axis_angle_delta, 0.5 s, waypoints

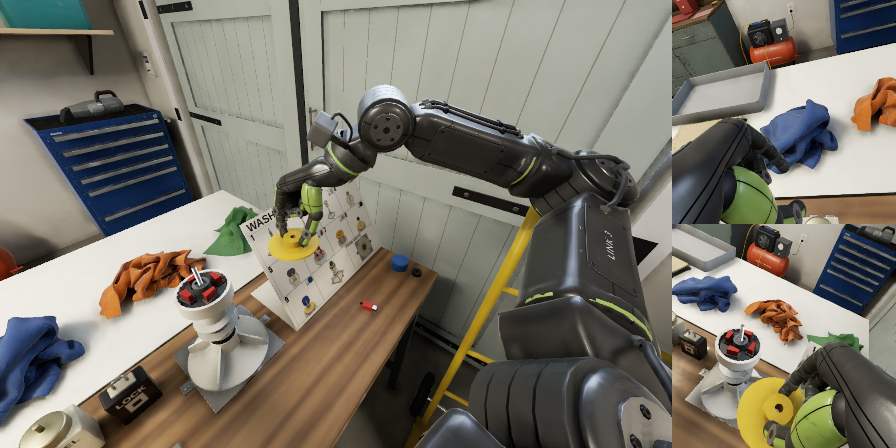R 400 -201 1140, -11 30 -95, 95 32 0, 15, tips 15 27 124, 15 68 125, 6 45 63, -10 43 56, -22 42 51. L 503 246 1062, 20 -27 -94, -82 -57 -1, 18, tips 15 -23 124, 15 -70 126, 6 -43 74, -10 -41 66, -22 -39 60. Base. Head -37 35. Camera 92 -54 1401, 65 -49 -58, -60 -80 0

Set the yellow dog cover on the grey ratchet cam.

right position: 6.3 10.9 -1.5; rotation: 0.01 -0.02 -1.00 18.2; gripper: 0.0; thumb: 0.1 1.6 -0.4; index: 0.2 -1.5 -0.4; middle: 0.0 0.0 0.0; ring: 0.0 0.0 0.0; little: 0.0 0.0 0.0
left position: 0.0 0.1 0.0; rotation: -0.97 -0.17 -0.20 0.1; gripper: 1.9; thumb: 0.0 0.0 0.0; index: 0.0 0.0 0.0; middle: 0.0 0.0 0.0; ring: 0.0 0.0 0.0; little: 0.0 0.0 0.0
